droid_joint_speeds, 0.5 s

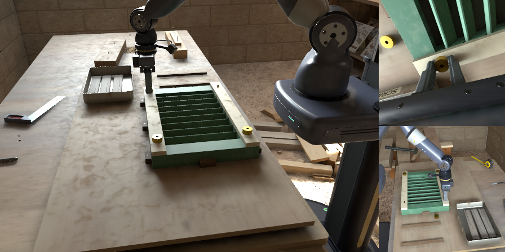R joints 23 55 72 0 53 158, 547 -210 94, 0 0 -100, 3 100 0, 25. Torso joints 519. Base. Camera 564 835 520, -13 -87 -48, -99 15 0

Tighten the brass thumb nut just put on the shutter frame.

[0.00, 0.00, 0.00, 0.00, 0.00, 0.02, 0.67, 0.000, 0.000, 0.000, 0.000]
